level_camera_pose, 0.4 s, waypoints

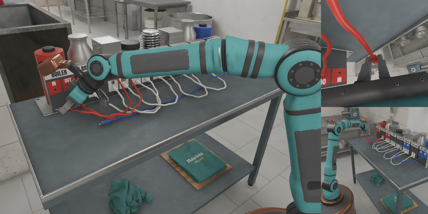R -330 438 720, -70 71 3, -6 -1 -100, 16. Camera 568, 1 51 86, 100 -2 0
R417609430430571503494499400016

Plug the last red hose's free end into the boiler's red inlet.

R408608448443571540442500418000
